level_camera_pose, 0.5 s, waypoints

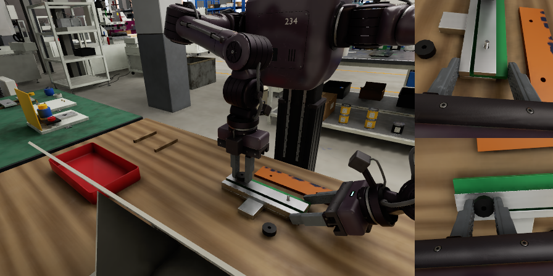R 66 347 505, 0 100 0, 77 0 -64, 25. L 183 370 402, -64 53 56, 65 0 76, 63. Base. Camera 1240, -2 43 90, 100 5 0
R517587376500600500577500436025 L546592350436553556565500576063 B500500500

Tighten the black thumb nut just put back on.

R517587376500600500584500445040 L546592350436553556566500575048
